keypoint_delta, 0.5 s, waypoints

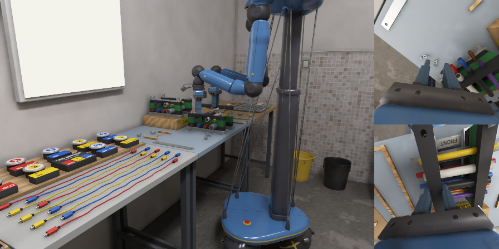R 187 303 1812, 0 100 0, -52 0 -86, 30. L 62 295 1556, 0 100 0, -7 0 100, 34. Base. Camera 456, 0 23 97, 100 1 0

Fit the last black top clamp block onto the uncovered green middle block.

R500535500485501475515501526 L500500500 B500500500
